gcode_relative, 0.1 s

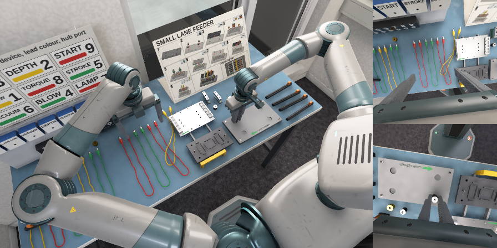R 483 -133 907, -1 0 -100, 0 100 0, 19. L 552 270 1085, 0 0 -100, 0 -100 0, 128. Base. Camera 96 315 1775, 47 -23 -85, -50 -87 -4

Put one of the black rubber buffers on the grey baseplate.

T1 G91 G1 X-0.1 Y-0.1 Z-2.8 A0.0 B0.0 C0.0 S0.0
